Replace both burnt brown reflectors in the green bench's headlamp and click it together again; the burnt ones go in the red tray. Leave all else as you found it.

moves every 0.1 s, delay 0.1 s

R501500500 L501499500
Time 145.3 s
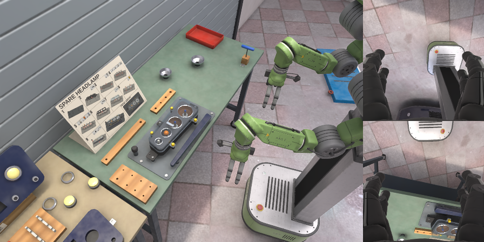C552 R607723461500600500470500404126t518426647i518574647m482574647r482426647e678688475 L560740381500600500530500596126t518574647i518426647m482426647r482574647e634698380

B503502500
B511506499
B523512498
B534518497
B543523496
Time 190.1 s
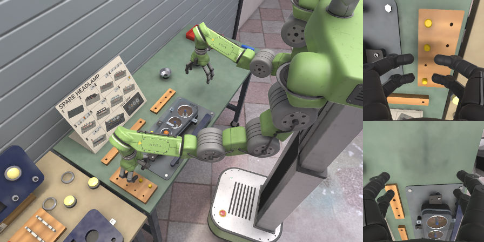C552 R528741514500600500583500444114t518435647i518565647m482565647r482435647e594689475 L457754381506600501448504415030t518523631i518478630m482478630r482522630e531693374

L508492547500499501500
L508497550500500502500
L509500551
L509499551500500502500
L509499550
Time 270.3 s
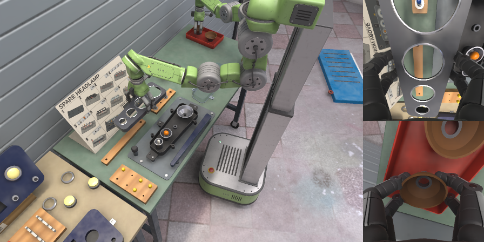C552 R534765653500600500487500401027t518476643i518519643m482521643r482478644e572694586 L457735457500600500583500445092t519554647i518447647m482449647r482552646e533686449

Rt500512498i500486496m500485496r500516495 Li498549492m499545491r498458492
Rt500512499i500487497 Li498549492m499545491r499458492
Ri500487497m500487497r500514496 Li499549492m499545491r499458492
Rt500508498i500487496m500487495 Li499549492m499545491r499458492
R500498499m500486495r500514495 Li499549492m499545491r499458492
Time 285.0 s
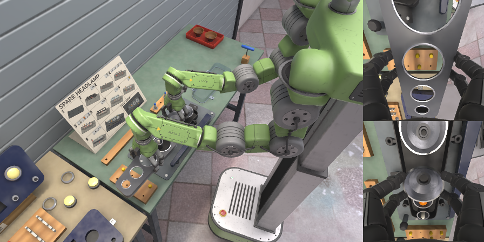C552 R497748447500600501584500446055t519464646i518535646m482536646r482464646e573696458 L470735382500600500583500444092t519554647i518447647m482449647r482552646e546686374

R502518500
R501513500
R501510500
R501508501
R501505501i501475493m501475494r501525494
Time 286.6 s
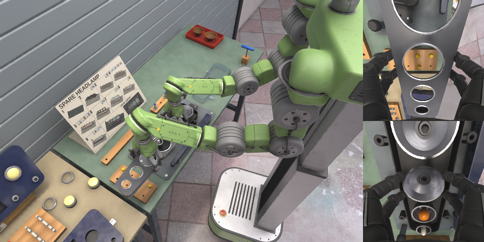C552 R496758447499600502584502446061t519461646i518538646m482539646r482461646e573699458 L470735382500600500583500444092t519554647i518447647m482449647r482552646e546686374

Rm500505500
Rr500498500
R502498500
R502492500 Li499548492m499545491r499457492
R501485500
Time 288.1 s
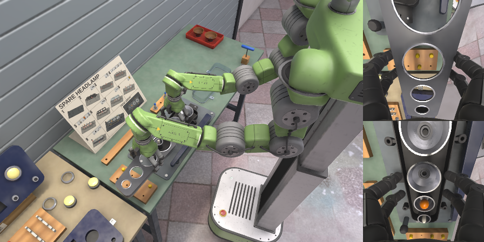C552 R495750449499600502583502445062t518461646i518539646m482540646r482461646e572697458 L470735382500600500583500444092t519554647i518447647m482449647r482552646e546686374

R486499519498513505500t500512500i500488500m500488500r500512500
R485499520497516505500t500511500i500489500m500488500r500512500
R486499519497517506500m500492500r500507500
R487499518497517506500t500504499i500493499m500493499r500507499
R488499516497516506500t500501500i500499500m500499500r500501500 Li499548492m499545491r499457492
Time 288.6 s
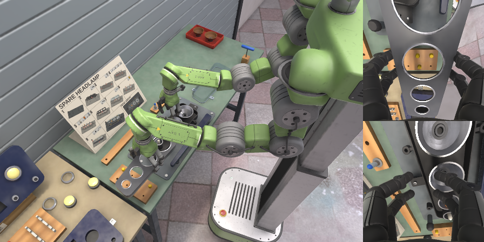C552 R488750457491600499567505426032t518477646i518525646m482524646r482476646e571698462 L470735382500600500583500444092t519554647i518447647m482449647r482552646e546686374

R489499515497516506500m500499500r500501500 Li499548492m499545491r499457492
R489499515497517506500t500506499i500491498m500491498r500509498 Li499548492m499545491r499457492
R489499515498517506500t500501501i500499501m500499501r500501501 Li499548492m499545491r499457492
R489500516498517506500t500502500i500497500m500497500r500503500 Li499548492m499545491r499457492
R489500516497517506500t500508498i500489497m500489497r500511497 Li499548492m499545491r499457492
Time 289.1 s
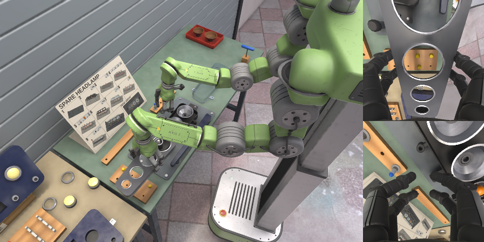C552 R480750466479598499538507408022t518480646i518519646m482518646r482482646e570700465 L470735382500600500583500444092t519554647i518447647m482449647r482552646e546686374

R489499515497517506500t500500501i500501500m500501500r500499500 Li499548492m499545491r499457492
R488499516497516506500t500498501i500503501m500504501 Li499548492m499545491r499457492
R487499516497516506500r500493502 Li499548492m499545491r499457492
R486499518497517506500 Li499548492m499545491r499457492
R486499519497516506500 Li499548492m499545491r499457492
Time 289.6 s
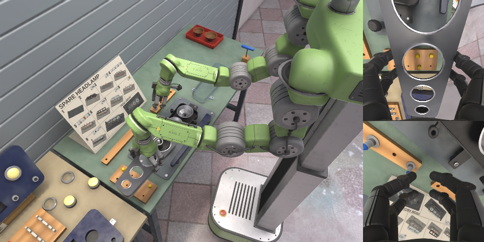C552 R473750474470595501510504401022t518481647i518519646m482519646r482481646e569700467 L470735382500600500583500444092t519554647i518447647m482449647r482552646e546686374

R487501517498513505500 Li498548492m499545491r499457492
R489503514499510504500 Li498548492m499545491r499457492
R493508510500506503500 Li498548492m498545491r498457492
R498514506 Li498548492m498545491r498457492
R500518502 Li498548492m498545491r498457492
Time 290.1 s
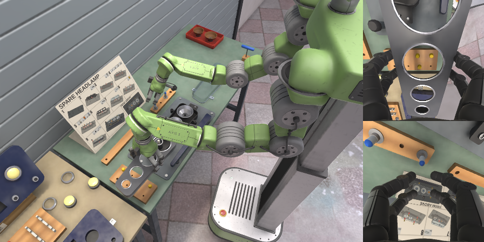C552 R466752483463593505488500401023t518480647i518520646m482520646r482480646e566700470 L470735383500600500583500444092t519554647i518447647m482449647r482552646e546686374

R501519501500500500500 Li498548492m498545491r498457492
R501517500 Li498548492m498545491r498457492
R501514500 Li498548492m498545491r498457492
R501508500 Li498548492m498545491r498457492
Li498548492m498545491r498457492
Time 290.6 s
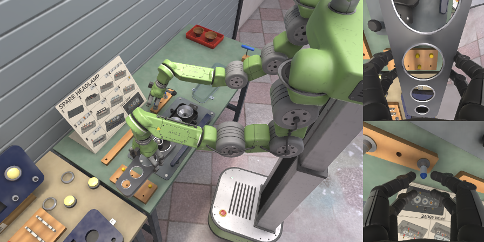C552 R466761483463593505487501401023t518480647i518520646m482520646r482480646e566701470 L470735382500600500583500444092t519554647i518447647m482449647r482552646e546686374

R502499500 Li498548492m498545491r498457492
Li498548492m498545491r498457492
Rt500503500i500498500m500498500r500502500 Li498548492m498545491r498457492
Rt500505500i500496500m500496500r500504500 Li498548492m498545491r498457492
Rt500505500m500496500r500504500 Li498548492m498545491r498457492
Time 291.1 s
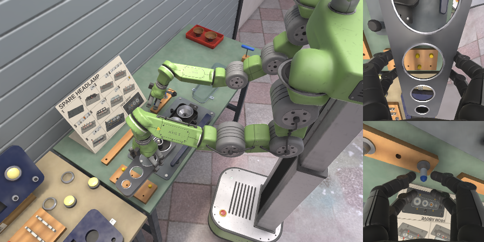C552 R466762483463593505487501401023t518481647i518520646m482520646r482481646e566701470 L470735382500600500583500444092t519554647i518447647m482449647r482552646e546686374

Rt500505500i500496500m500496500r500504500 Li498548492m498545491r498457492
Rt500505500i500496500m500496500r500504500 Li498548492m498545491r498457492
Rt500505500i500496500m500496500r500504500 Li498548492m498545491r498457492
Rt500505500i500496500m500496500r500505500 Li498548492m498545491r498457492
Rt500500499i500501500m500496500r500505500 Lt501468497i498548492m498545491r498457492
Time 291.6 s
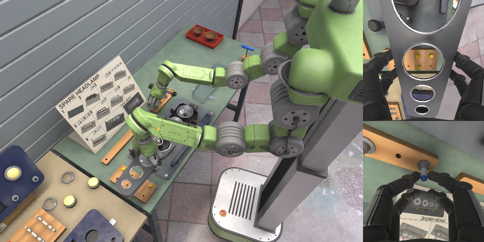C552 R466762483463593505487501401010t518488647i518514646m482514646r482487646e566701470 L470735382500600500583500444092t519554647i518447647m482449647r482552646e546686374

R501499500t500500499m500496500r500505500 Li498548492m498545491r498457492
R501499500m500496500r500505500 Li498548492m498545491r498457492
Rm500495500r500505500 Li498548492m498545491r498457492
Rm500495500 Li498548492m498545491r498457492
Rt500501500i500498500m500499500r500501500 Li498548492m498545491r498457492
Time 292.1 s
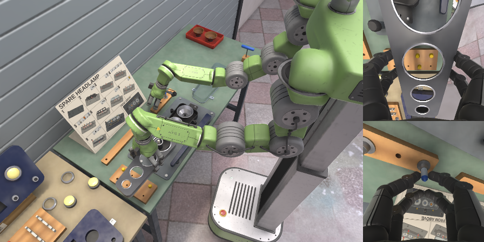C552 R466762483463593505487501401011t518489647i518516647m482508647r482494647e566701470 L470735382500600500583500444092t519554647i518447647m482449647r482552646e546686374

Rt500514494i500479491m500481490r500520489 Li498548492m498545491r498457492
Rt500527485i500462478m500465475r500536474 Li498548492m498545491r498457492
Rt500534476i500454465m500456462r500544461 Li498548492m498545491r498457492
R501498500t500533477i500455466m500457463r500543462 Li498548492m498545491r498457492
R501492500t500532478m500457464r500543463 Li498548492m498545491r498457492
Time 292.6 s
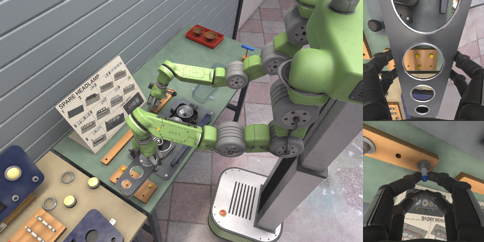C552 R466762483463593505487501401005t518492645i518513646m482505645r482496645e566701470 L470735382500600500583500444092t519554647i518447647m482449647r482552646e546686374

R501485500 Li498548492m498545491r498457492
R502476500 Li498548492m498545491r498457492
R503469499 Li498548492m498545491r498457492
R506462495 Li498548492m498545491r498457492
R511462488 Li498548492m498545491r498457492
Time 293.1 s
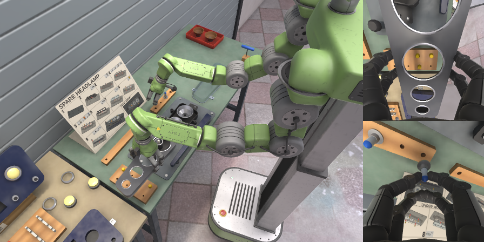C552 R467748482462593505487500401005t518492645i518513646m482505645r482496645e567700469 L470735383500600500583500444092t519554647i518447647m482449647r482552646e546686374

R520475475 Li498548492m498545491r498457492
R529489464 Li498548492m499545491r499457492
R534497459 Li499548492m499545491r499457492
R535499457 Li499548492m499545491r499457492
R534501457 Li499548492m499545491r499457492
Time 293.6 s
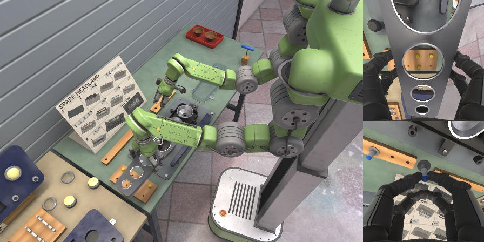C552 R479741466462592505487501401005t518492645i518513646m482505645r482496645e576703464 L470735382500600500583500444092t519554647i518447647m482449647r482552646e546686374

R533503459 Li499548492m499545491r499457492
R528508466 Lt499468497i499548492m499545491r499457492
R521515475 Li499548492m499545491r499457492
R512519486499500500500 Li499548492m499545491r499457492
R505519496 Li499548492m499545491r499457492
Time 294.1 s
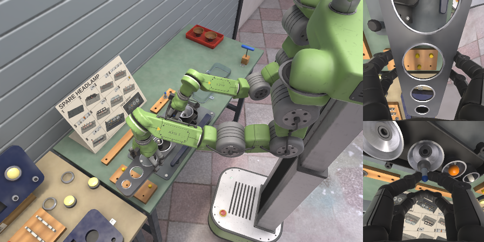C552 R493746448463593505487501401005t518492645i518513646m482505645r482496645e589708459 L470735382500600500583500444092t519554647i518447647m482449647r482552646e546686374

R502511500 Li499548492m499545491r499457492
Li499548492m499545491r499457492
Li499548492m499545491r499457492
R501499500 Li499548492m499545491r499457492
R501500500 Li499548492m499545491r499457492
R501503501498500500500 Li499548492m499545491r499457492
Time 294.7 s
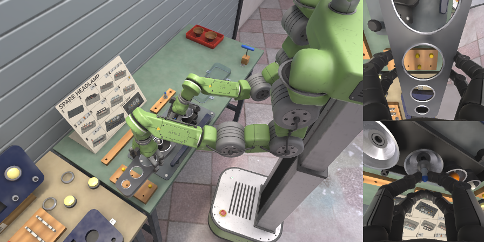C552 R493750448462593505487500401005t518492645i518513646m482505645r482496645e591709459 L470735382500600500583500444092t519554647i518447647m482449647r482552646e546686374

R501506502497500500500 Li499548492m499545491r499457492
R500508503 Li499548492m499545491r499457492
R500509502499500500500 Li499548492m499545491r499457492
R501508501 Li498548492m499545491r499457492
R502507500 Li498548492m499545491r499457492
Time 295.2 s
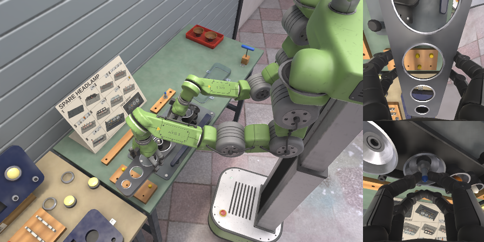C552 R493754449463593502487497401005t518492645i518513646m482505645r482496645e591710460 L470735383500600500583500444092t519554647i518447647m482449647r482552646e546686374

R502510500 Li498548492m499545491r498457492
R502512500 Li498548492m498545491r498457492
R503514501 Li498548492m498545491r498457492
R503518501 Li498548492m498545491r498457492
R503522501 Li498548492m498545491r498457492
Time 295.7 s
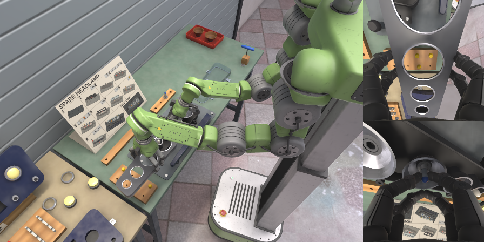C552 R493756448462592502487497401004t518493645i518513645m482505645r482496645e592711460 L471735382500600500583500444092t519554647i518447647m482449647r482552646e546686374

R502522501 Li498548492m498545491r498457492
Li498548492m498545491r498457492
R501519501 Li498548492m498545491r498457492
R501514501 Li498548492m498545491r498457492
R500509501 Li498548492m498545491r498457492
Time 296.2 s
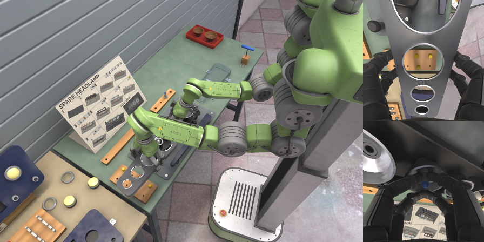C552 R493758448461592501487496401003t518493644i518512645m482505645r482497645e592711460 L471735382500600500583500444092t519554647i518447647m482449647r482552646e546686374

R500504501 Li498548492m498545491r498457492
R500501501 Li498548492m498545491r498457492
R500500500 Li498548492m498545491r498457492
Li498548492m498545491r498457492
R500501500500500501500 Li498548492m498545491r498457492
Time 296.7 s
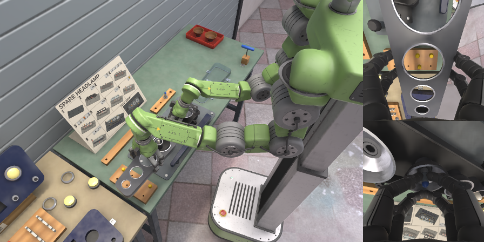C552 R493757448463593502487497401003t518493644i518512645m482505645r482497645e592711460 L470735382500600500583500444092t519554647i518447647m482449647r482552646e546686374

Li498548492m498545491r498457492
Li498548492m498545491r498457492
R500501501 Li498548492m498545491r498457492
R500500501 Li498548492m498545491r498457492
R501497500 Li498548492m498545491r498457492
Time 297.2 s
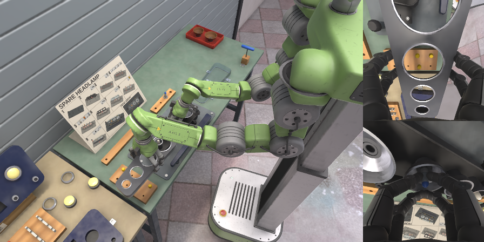C552 R493757448463593502487497401003t518493644i518512645m482505645r482497645e592711460 L471735382500600500583500444092t519554647i518447647m482449647r482552646e546686374

R501495500 Li498548492m498545491r498457492
Rt500529481i500457469m500458467r500541466 Li498548492m498545491r498457492
Rt500524486i500463477m500464475r500535475 Li498548492m498545491r498457492
Rt500519490i500471484m500472482r500528482 Li498548492m498545491r498457492
Rt500514493i500478489m500478488r500522488 Li498548492m498545491r498457492
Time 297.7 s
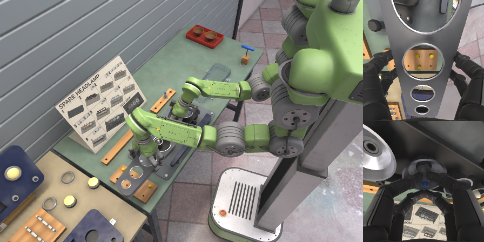C552 R493756448462593502487497401003t518493645i518512645m482506645r482496645e592711460 L470735382500600500583500444092t519554647i518447647m482449647r482552646e546686374

R501498500 Lt501468497i498548492m498545491r498457492
R501496500 Li498548492m498545491r498457492
R501495500 Li498548492m498545491r498457492
Li498548492m498545491r498457492
R501499501 Li498548492m498545491r498457492
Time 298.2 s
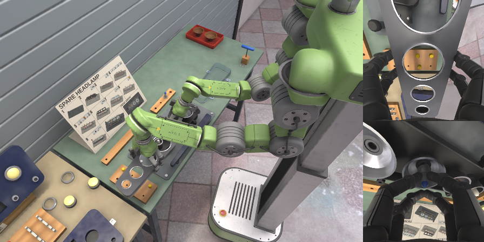C552 R493755448462593502487497401004t518492645i518512645m482506646r482496646e592711460 L470735382500600500583500444092t519554647i518447647m482449647r482552646e546686374

R501502501 Li498548492m498545491r498457492
R501504501 Li498548492m498545491r498457492
R501505500 Li498548492m498545491r498457492
R501504500 Li498548492m498545491r498457492
Li498548492m498545491r498457492
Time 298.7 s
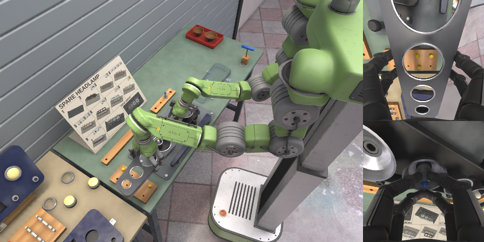C552 R493757448462593502487497401004t518492645i518512645m482506646r482496646e592711460 L470735382500600500583500444092t519554647i518447647m482449647r482552646e546686374

Rt500517491i500476488m500476486r500524485 Li498548492m498545491r498457492
R501500500t500515493i500478490m500478488r500522487 Li498548492m498545491r498457492
Li498548492m498545491r498457492
Li498548492m498545491r498457492
Ri500478490r500521488 Li498548492m498545491r498457492
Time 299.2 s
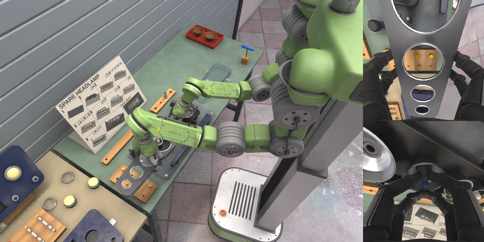C552 R493757448462593502487497401005t518492646i518513646m482506646r482496646e592711460 L470735382500600500583500444092t519554647i518447647m482449647r482552646e546686374

Rt500506498i500490497m500491496r500509496 Li498548492m498545491r498457492
Rt500499500i500501500m500501500r500499500 Li498548492m498545491r498457492
R501499501t500499500 Li498548492m498545491r498457492
Rt500498500i500501500m500501500r500499500 Li498548492m498545491r498457492
Rt500498500i500502500m500501500r500498500 Li498548492m498545491r498457492
Rt500496500i500504500m500504500r500495500 Li498548492m499545491r499457492
